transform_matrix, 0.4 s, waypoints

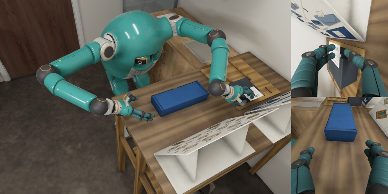R 463 -220 913, 7 88 -47, 100 -3 9, 124, tips 0 -71 146, 12 70 147, -12 70 146. L 691 234 956, 26 84 -48, -5 -49 -87, 20, tips 0 19 145, 12 -18 147, -12 -18 146. Base. Camera 992 -602 1716, -54 40 -74, 53 84 7
right matrix: -0.064 0.996 0.068 0.463 0.475 -0.030 0.879 -0.220 0.878 0.088 -0.471 0.913; gripper: 0.124; thumb: 0.000 -0.071 0.146; index: 0.012 0.070 0.147; middle: -0.012 0.070 0.146
left matrix: 0.964 -0.047 0.261 0.691 -0.250 -0.485 0.838 0.234 0.087 -0.873 -0.479 0.956; gripper: 0.020; thumb: 0.000 0.019 0.145; index: 0.012 -0.018 0.147; middle: -0.012 -0.018 0.146
base: 0.000 0.000 0.000

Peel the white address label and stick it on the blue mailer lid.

right matrix: -0.064 0.996 0.068 0.463 0.475 -0.030 0.879 -0.220 0.877 0.089 -0.471 0.913; middle: -0.012 0.069 0.147
left matrix: 0.964 -0.042 0.264 0.694 -0.253 -0.470 0.846 0.260 0.088 -0.882 -0.463 0.949; thumb: 0.000 0.020 0.146
